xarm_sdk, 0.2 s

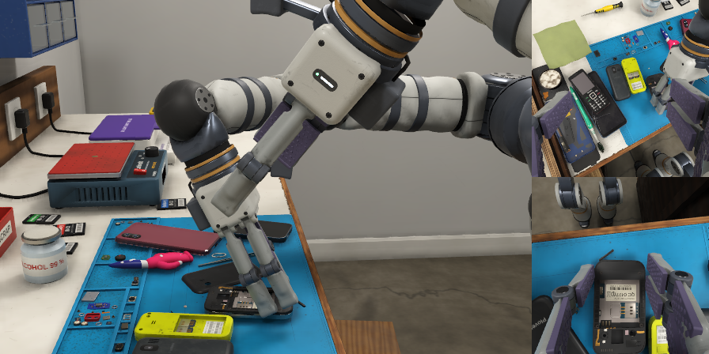R 436 31 34, -43 16 -89, 15 98 10, 56. L 469 186 225, 51 -37 -78, -43 -89 14, 100. Camera 498 662 374, -8 -95 -31, -100 8 0
right.set_servo_cartesian([435.7, 31.5, 34.4, 173.5, -26.8, 174.2])
right.set_gripper_position(399)
left.set_servo_cartesian([469.2, 185.9, 224.7, 170.0, -37.5, -19.8])
left.set_gripper_position(710)

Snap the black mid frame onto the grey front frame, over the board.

right.set_servo_cartesian([435.7, 31.5, 31.4, 173.5, -26.8, 174.2])
right.set_gripper_position(290)
left.set_servo_cartesian([469.2, 186.0, 224.5, 170.0, -37.5, -19.8])
